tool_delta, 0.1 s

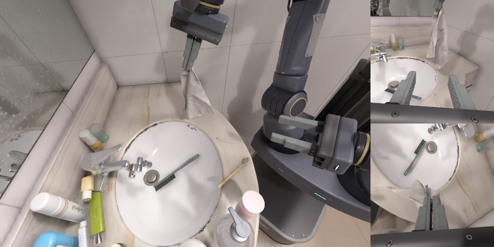R -13 235 377, -33 94 -9, -89 -28 35, 2. L 194 328 227, -81 20 56, 57 0 82, 50. Camera 1339, -7 78 62, 100 9 0

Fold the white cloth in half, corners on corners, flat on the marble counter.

R500500500500500500498 L491503541501513500500
